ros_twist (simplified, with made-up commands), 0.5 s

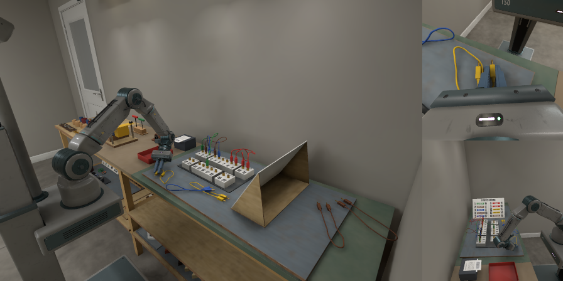R 441 14 33, -69 -39 -61, -50 87 0, 12. Base. Camera -138 -966 629, 67 65 -36, 68 -73 -4

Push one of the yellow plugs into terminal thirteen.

twist: {linear: {x: 0.033, y: -0.022, z: 0.066}, angular: {x: 0.27, y: -0.49, z: -0.29}}
gripper: {position: 0.000}
cmd_vel: {linear: {x: 0.000, y: 0.000}, angular: {z: 0.000}}
